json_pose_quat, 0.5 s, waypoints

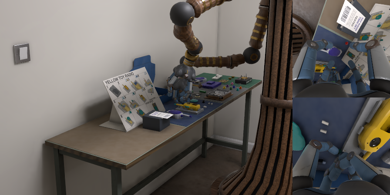R 508 96 8, 6 13 -99, 38 91 14, 7, tips 0 -25 161, -26 0 110, 0 2 164, 17 0 143. L 391 353 167, 33 12 -94, 22 96 20, 80, tips 0 50 179, 50 0 179, 0 -50 179, -50 0 179. Base. Camera -689 2228 783, 54 -79 -28, -83 -56 -1
{"right": {"position": [0.508, 0.096, 0.008], "rotation": [0.015, 0.196, 0.978, 0.070], "gripper": 0.007, "thumb": [0.000, -0.025, 0.161], "index": [-0.026, 0.000, 0.110], "middle": [0.000, 0.002, 0.164], "ring": [0.017, 0.000, 0.143]}, "left": {"position": [0.391, 0.353, 0.167], "rotation": [0.158, 0.125, 0.976, 0.081], "gripper": 0.080, "thumb": [0.000, 0.050, 0.179], "index": [0.050, 0.000, 0.179], "middle": [0.000, -0.050, 0.179], "ring": [-0.050, 0.000, 0.179]}, "base": [0.000, 0.000, 0.000]}

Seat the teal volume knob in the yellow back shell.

{"right": {"position": [0.509, 0.093, 0.019], "gripper": 0.002, "thumb": [0.000, -0.024, 0.161], "index": [-0.026, 0.000, 0.112], "middle": [0.000, -0.003, 0.163], "ring": [0.021, 0.000, 0.137]}, "left": {"gripper": 0.079, "thumb": [0.000, 0.049, 0.179], "index": [0.049, 0.001, 0.179], "middle": [0.000, -0.049, 0.179]}}
